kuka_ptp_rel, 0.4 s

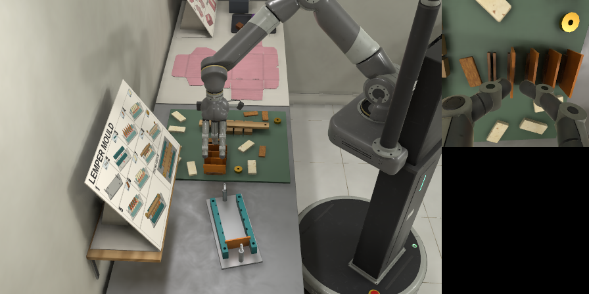R joints -10 45 41 98 -46 58 -85, 483 384 96, -6 7 -100, -66 75 9, 10, tips 0 -18 176, 30 125 157, 0 16 178, -30 124 157. Torso joints 710. Base. Camera -472 1307 1269, 52 -52 -68, -72 -70 -2

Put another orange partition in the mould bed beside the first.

PTP_REL {A1 -0.56, A2 1.57, A3 -1.04, A4 0.50, A5 -0.57, A6 -2.35, A7 1.42}
